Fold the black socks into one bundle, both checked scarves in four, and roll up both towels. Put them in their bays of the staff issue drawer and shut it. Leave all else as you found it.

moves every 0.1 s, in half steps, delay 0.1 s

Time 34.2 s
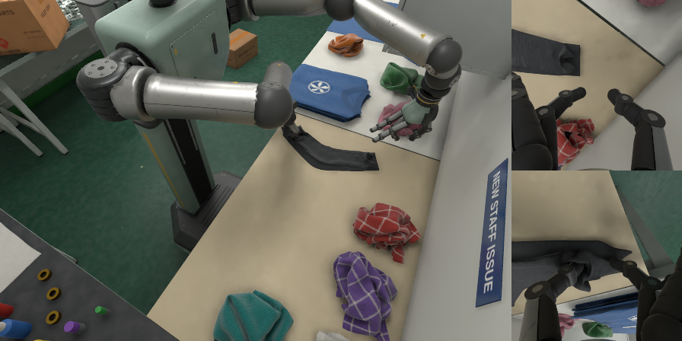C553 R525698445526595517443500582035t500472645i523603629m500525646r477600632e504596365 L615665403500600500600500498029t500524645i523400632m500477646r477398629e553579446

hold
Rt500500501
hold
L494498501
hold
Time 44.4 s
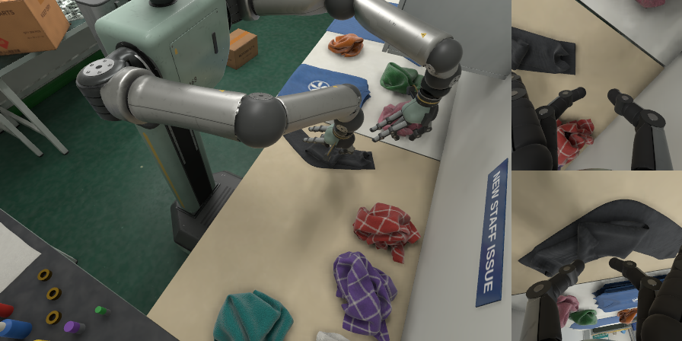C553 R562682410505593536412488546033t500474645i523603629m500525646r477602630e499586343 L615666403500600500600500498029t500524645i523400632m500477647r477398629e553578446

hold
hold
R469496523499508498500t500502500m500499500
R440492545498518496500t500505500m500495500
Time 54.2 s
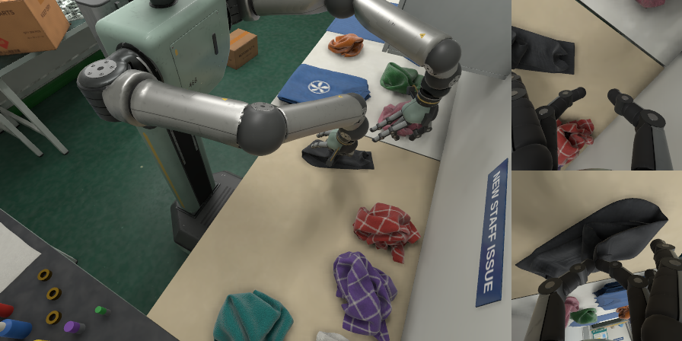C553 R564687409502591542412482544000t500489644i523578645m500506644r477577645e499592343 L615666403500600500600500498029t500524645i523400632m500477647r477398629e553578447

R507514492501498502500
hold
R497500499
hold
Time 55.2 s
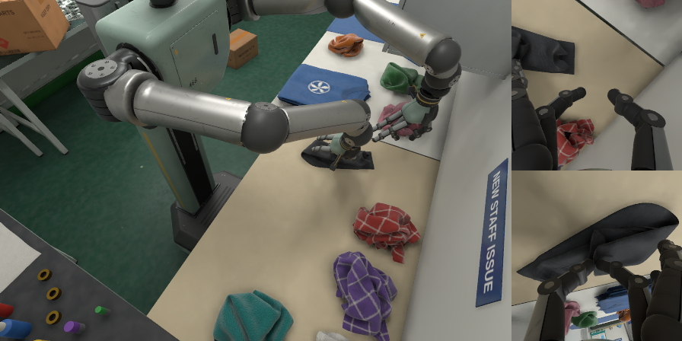C553 R566690408501591542412481543002t500488644i523588640m500507645r477587640e501594347 L615665403500600500600500498029t500524645i523400632m500477647r477398629e553578447

R497498499i500509493m500507501r500511491
Rm500502500
Ri500502498r500503498
R496490500t500496500i500503497m500504500r500502498
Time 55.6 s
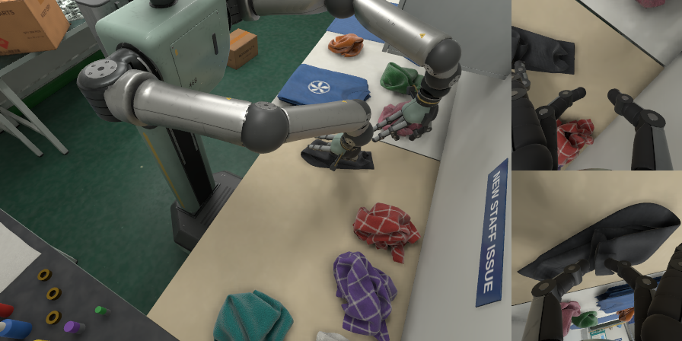C553 R566690408501591542412481543020t500481645i523600631m500518647r477599632e501594347 L615666403500600500600500498029t500524645i523400632m500477646r477398629e553578447

R495476498t500495500m500505500r500504496
R492460497r500502498e501468493
R490444498r500502498e498462488
R491452500
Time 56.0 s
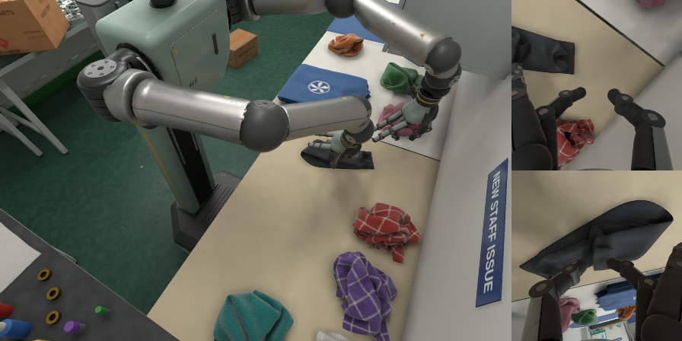C553 R566686408501591542412481543027t500477645i523600632m500522646r477602630e500591345 L615666403500600500600500498029t500524645i523400632m500477647r477398629e553577447

R494478501
hold
R497498499
Rt500499500
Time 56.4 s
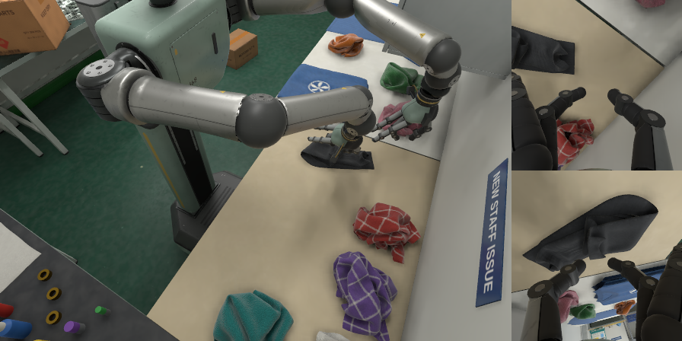C553 R565680408501591542412481543029t500476645i523600632m500523646r477602629e499587344 L615665403500600500600500498029t500524645i523400632m500477647r477398629e553577447

R477486487496502500500t500496500m500504500 L492502502
R447470469488506499500t500492500m500508500 L485504501
R429460456487510500500t500490500m500510500 L482506500
R423456452485512501500t500488500m500511500 L481506499
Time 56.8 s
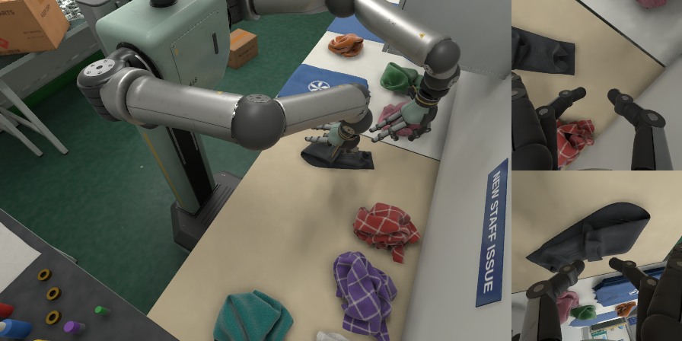C553 R560677405501592538413483545036t500473645i523600632m500526647r477603629e497584339 L614666404500600500600500498029t500524645i523400632m500477647r477398629e554577448

R427462452485512501500m500509500 L482510500
R430464453485510501500 L483510502
R432472452483510502500e468462465 L483512502
R433476450483510502500e467462468 L483510502
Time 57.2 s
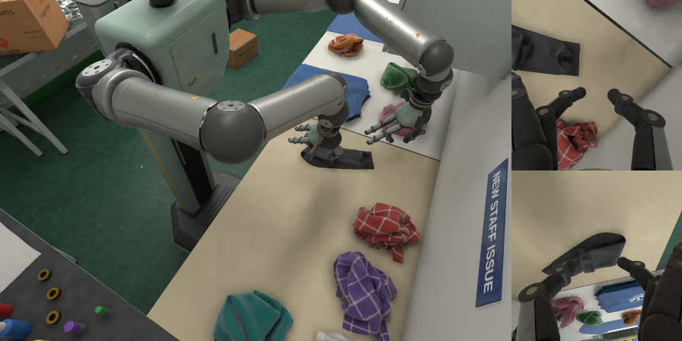C553 R544669394504596527417488555057t500462645i523600632m500537647r477603629e489576326 L611669403500600500600500498029t500524645i523400632m500477647r477398629e555577451

R433480450488512502500e463474465 L483512502
R436486448491512505500e461486460 L483512502
R438490447493510504500e458488459 L483514502
R437490445495512503500 L486514503501500502500
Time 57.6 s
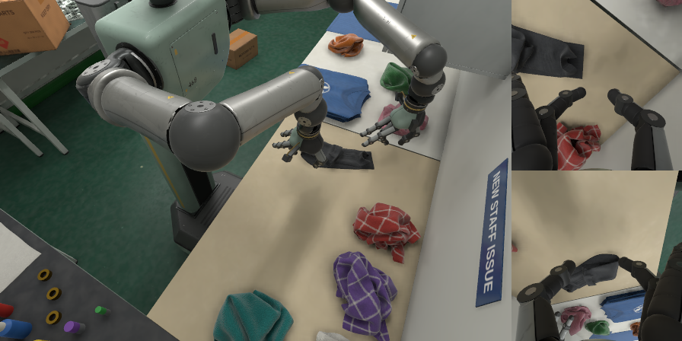C553 R530665383505598517422492563059t500461645i523600632m500538647r477603629e480569317 L608672404500600500600500498029t500524645i523400632m500477647r477398629e556577454

R438490447495512503500 L484514504
R438492447493512504500 L483514502
R438492447493510504500 L483516502498500501500
R439492444493512504500 L484518504
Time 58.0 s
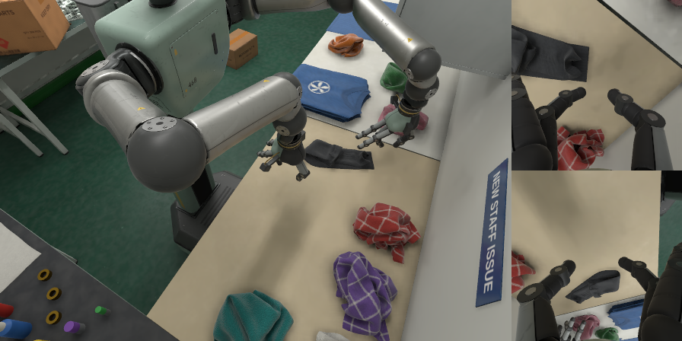C553 R517663371504599513429494570059t500461645i523600632m500538647r477603629e469567308 L605675404499600501600501498029t500524645i523400632m500477647r477398629e556579456

R442492445495512503500e446492470 L484518504
R442494445495512503500e441490470 L484518504501500502500
R444494446495512503500 L484518504
R444494446493510504500 L486520503
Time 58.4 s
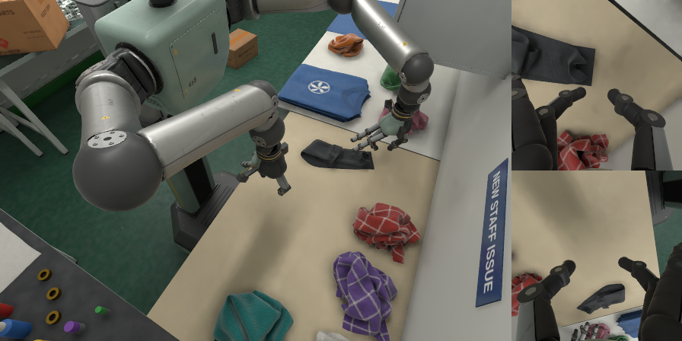C553 R504662358503600508435496576059t500461645i523600632m500538647r477603629e455566300 L602680404498600500600502498029t500524645i523400632m500477647r477398629e557580458

R442496442493510504500 L485520506
R444496441493512504500e437500479 L483522507499500503500
R447496442493512504500e439486487 L485522506
R450498443493512504500e439488487 L486522503
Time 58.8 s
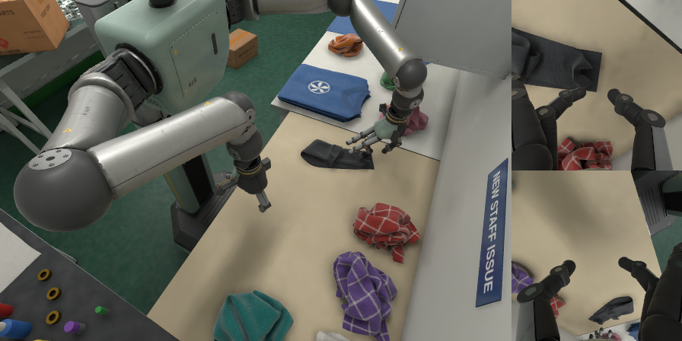C553 R493661345502600503442498581059t500461645i523600632m500538647r477603629e441566294 L599684405497600500600503498029t500524645i523400632m500477647r477398629e558583460

R462498459494508501500e453498488 L488516504
R482500482
hold
R501498502
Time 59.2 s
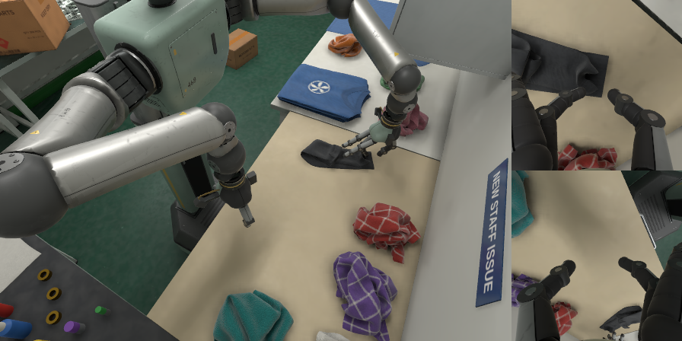C553 R485661336501600500447501585059t500461645i523600632m500538647r477603629e431565292 L597688405497600500600503498029t500524645i523400632m500477647r477398629e558585461

hold
hold
R499498503
L499498503
R502496504 L502498504
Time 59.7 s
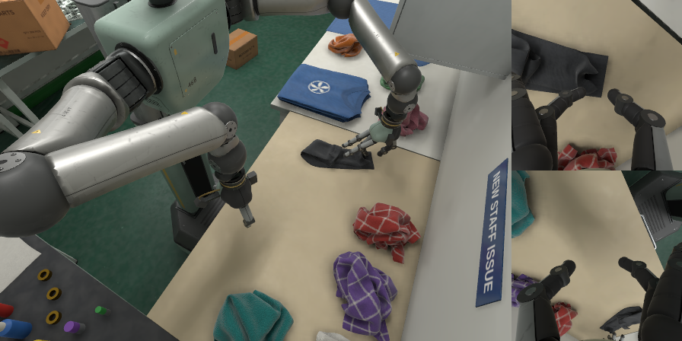C553 R485661336501600500447501585059t500461645i523600632m500538647r477603629e431565292 L597688405497600500600503498029t500524645i523400632m500477647r477398629e558585461

hold
R499498503
hold
L493500504501500502500t500502500m500498500
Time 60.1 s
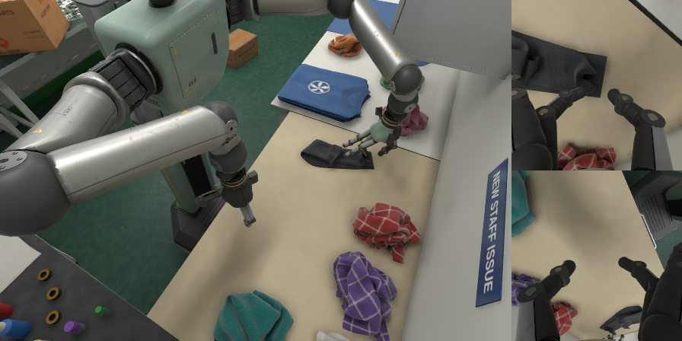C553 R485661336500600499447501585059t500461645i523600632m500538647r477603629e431565292 L597688406497600500600503498029t500524645i523400632m500477646r477398629e558585461

L481508508501502506500
L471518509500506509500
L473520510499508512500
L480516508498506510500
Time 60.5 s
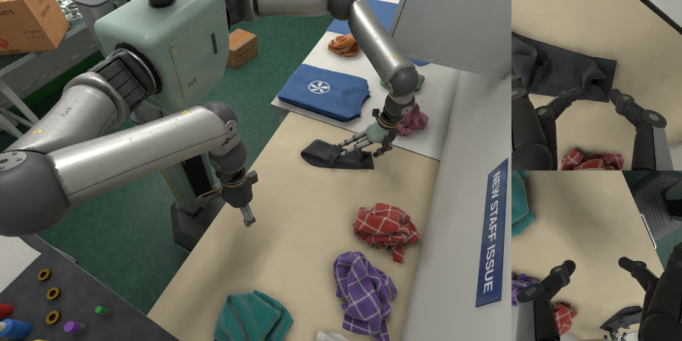C553 R485661336500600500447501585059t500461645i523600632m500538647r477603629e431565292 L593691407492600501600508495033t500526645i523400632m500476647r477398629e558586461

L488514504
L495516503501500502500
L499514503
L499512503
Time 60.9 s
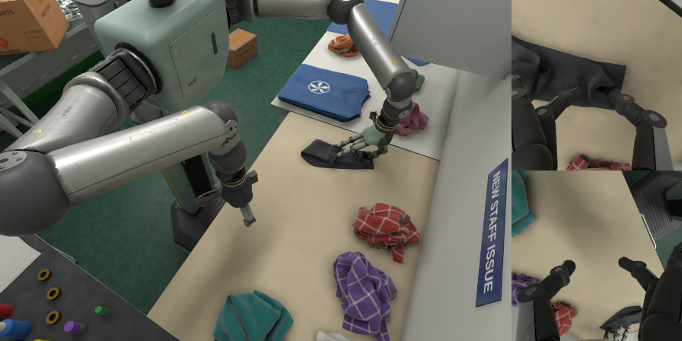C553 R485661336500600500447501585059t500461645i523600632m500538647r477603629e431565292 L591694407488599501599512493033t500526645i523400632m500476647r477398629e558588460

L498512501
L498510501
hold
L496506502
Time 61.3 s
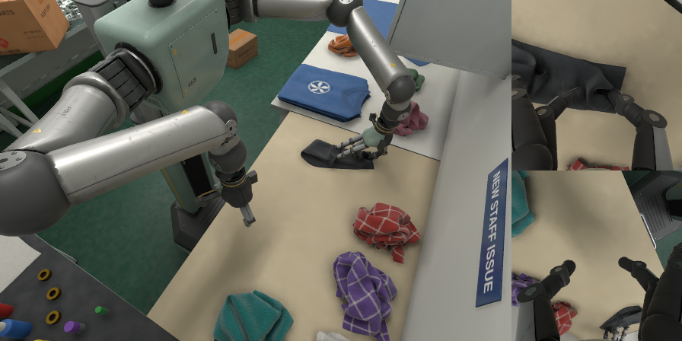C553 R485661337501600499447501585059t500461645i523600632m500538647r477603629e431565292 L592696407489599501599512494032t500525645i523400632m500476647r477398629e558590460

Lt500501500
hold
Lt500499500i500497497m500502500
Lt500498500i500498498m500505499
Lt500494499i500500499m500511497r500504504
Lt500501501i500497497m500501500r500499500
Lt500497500i500497497m500505499r500501501
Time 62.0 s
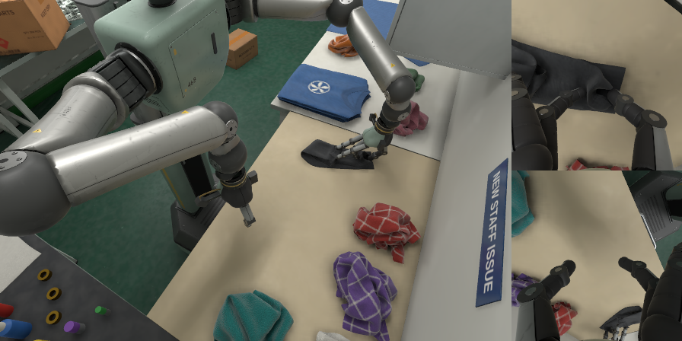C553 R485661336500600500447501585059t500461645i523600632m500538647r477603629e432565292 L592696407489599501599511494026t500524644i523402633m500480646r477398630e558590460

Lt500501501i500495495m500497502r500498498
Lt500499500m500502500r500499499
Lt500492498i500497498m500512496r500500499
Lt500499501i500495495m500500501r500497498
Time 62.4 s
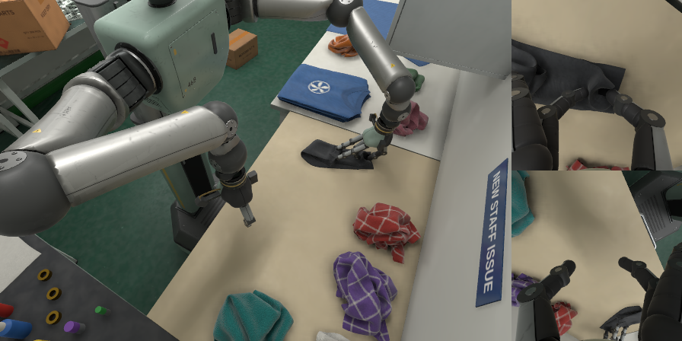C553 R485661336501600500447501585059t500461645i523600632m500538647r477603629e431565292 L592696407489599501599511494022t500522644i523402634m500482646r477400632e558590460

Lt500498500i500496496m500504499r500497498
Lt500495499i500501501m500508498r500500499
Lt500493499i500506505m500511496r500505504
Lt500493498i500506505m500511496r500506505
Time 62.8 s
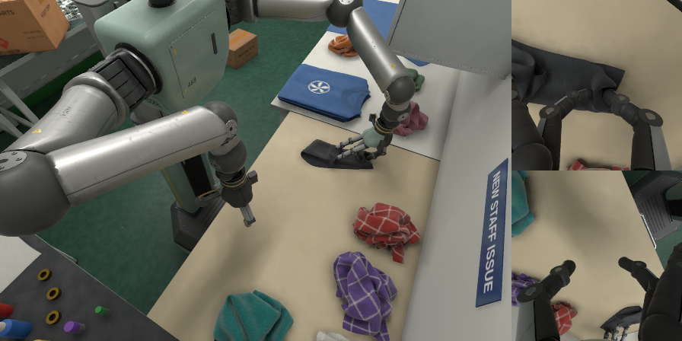C553 R485661336501600500447501585059t500461645i523600632m500538647r477603629e431565292 L592697407488599501599512494009t500517643i523399631m500490644r477401632e558590460

Lt500493498i500506505m500508497r500506505
Lt500495499i500507505m500506498r500507505
Lr500507505
Lt500493498i500505504m500510496r500506504
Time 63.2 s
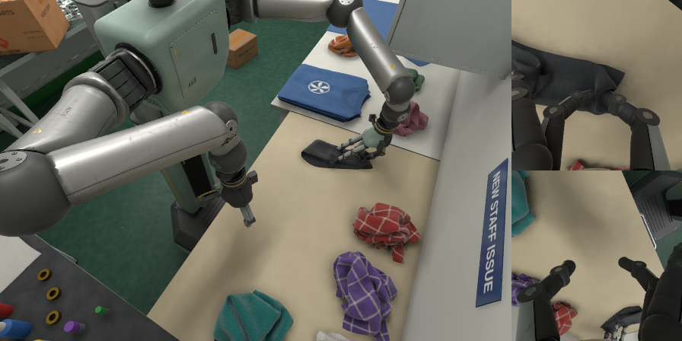C553 R485661336501600500447501585059t500461645i523600632m500538647r477603629e431565292 L592697407488599501599512493002t500513643i523408638m500494643r477408638e558590460

Lt500488495i500505503m500517491r500505503
Lt500484493m500522488
Lt500482491m500525485r500503502
Lt500482491i500504502m500526484r500503502
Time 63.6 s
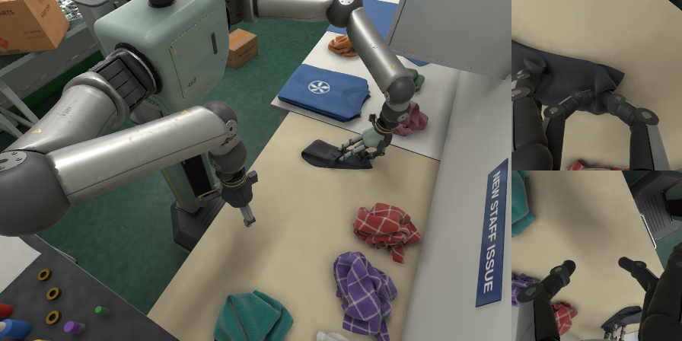C553 R485661336501600500447501585059t500461645i523600632m500538647r477603629e431565292 L592697407488599501599512494001t500512643i523413641m500494643r477414641e558590459

Lt500481491i500504502
Li500504502m500527484r500501500
Li500504502
Li500504502
Lr500503501
Li500503501r500504502
Lr500504502
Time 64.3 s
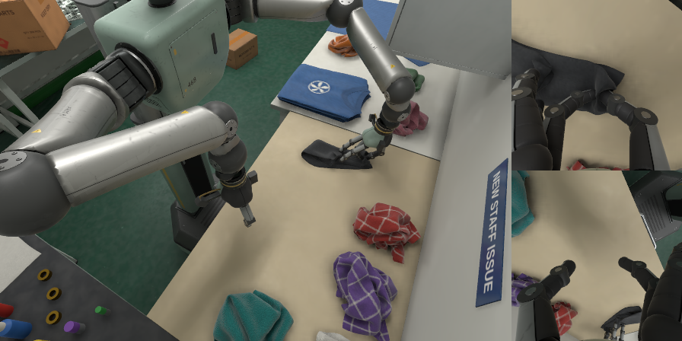C553 R485661336501600500447501585059t500461645i523600632m500538647r477603629e431565292 L591697407488599501599512494000t500512643i523420644m500494643r477418643e558590459

Li500502501r500504502
Li500502501
hold
L498498501
L495486503
L492474502
L492466502
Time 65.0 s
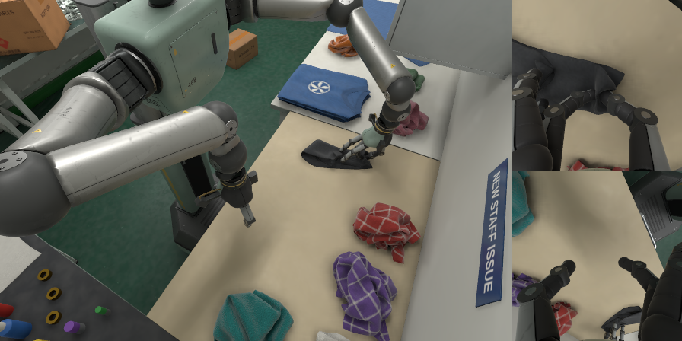C553 R485661336500600500447501585059t500461645i523600632m500538647r477603629e431565292 L591696407488599501599512493000t500512643i523422645m500494644r477422645e558590460

L490464503
L490466503
L492472502
L495482503
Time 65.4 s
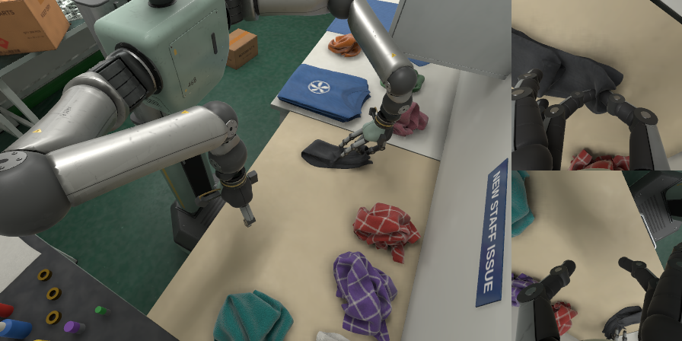C553 R485661336500600500447501585059t500461645i523600632m500538647r477603629e431565292 L589689408488599501599512493000t500512643i523422645m500494644r477422645e559585463

L496492502
L498498501
hold
hold
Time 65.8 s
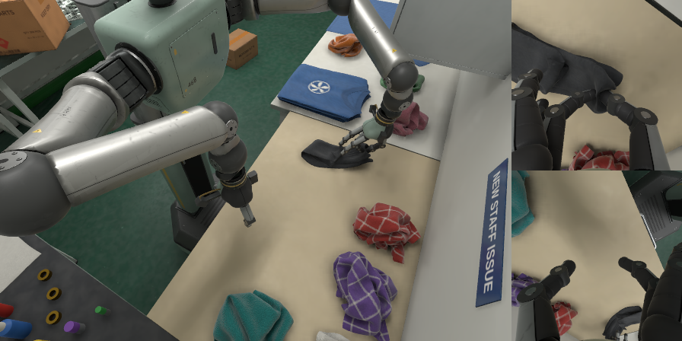C553 R485661336500600500447501585059t500461645i523600632m500538647r477603629e431565292 L589687407488599501599512493000t500512643i523422645m500494644r477422645e559584463

hold
hold
L499500503
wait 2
L496496502
L490488503498502496500
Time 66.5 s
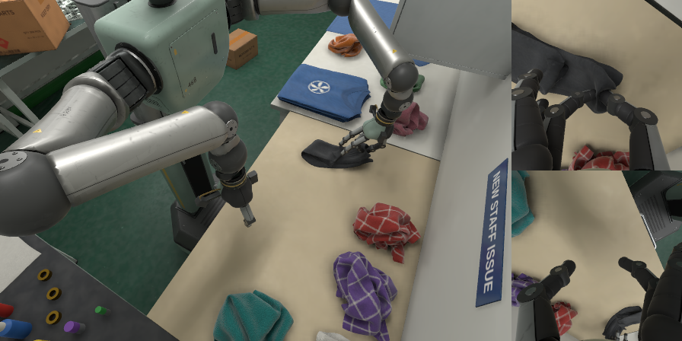C553 R485661336500600500447501585059t500461645i523600632m500538647r477603629e431565292 L589687408488599501599512493000t500512643i523422645m500494644r477422645e559584463

L482478505499504494500
L478472505500506491500
L476474506498506492500
L476478506499504494500
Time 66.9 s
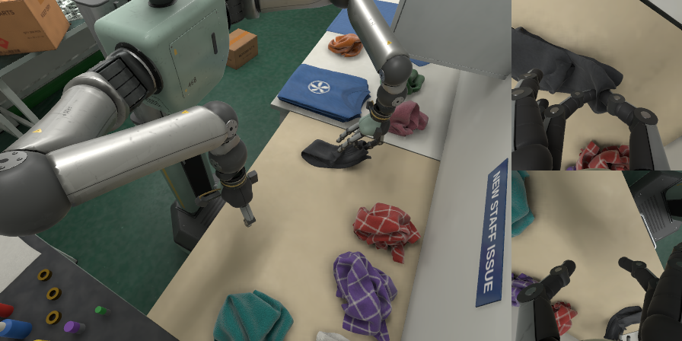C553 R485661336500600500447501585059t500461645i523600632m500538647r477603629e431565292 L586682408493600501599507490000t500512643i523422645m500494644r477422645e559581468

L476482506499504494500
L474484507500506491500
L474488507500504491500
L474492507499504494500
